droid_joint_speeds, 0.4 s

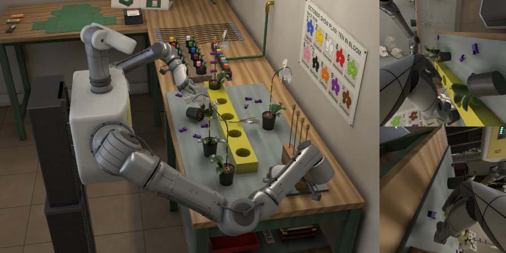R joints 52 28 -34 74 107 -97 -136, 637 -47 42, 15 69 -71, -98 21 0, 15, tips 16 29 122, 18 72 123, 7 47 81, -11 43 72. L joints -21 59 36 128 112 -74 -107, 431 448 145, 74 -17 -65, 26 96 5, 33, tips 14 -16 126, 16 -84 126, 7 -47 80, -11 -43 71. Torso joints 697. Base. Camera 125 -1339 1163, 12 83 -54, 99 -16 -2

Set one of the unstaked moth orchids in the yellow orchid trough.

[0.00, 0.01, 0.00, 0.02, 0.00, 0.00, 0.01, 0.86, 0.000, 0.000, 0.000, 0.000, 0.000, 0.000, 0.000, 0.000, 0.000, 0.000, 0.000, 0.000, 1.25, 0.27, -1.24, -0.61, 0.24, -0.52, -0.19, 0.83, 0.004, -0.015, -0.002, 0.003, 0.022, 0.001, 0.000, 0.000, 0.000, 0.000, 0.000, 0.000, 0.000, 0.000, 0.000, 0.000]
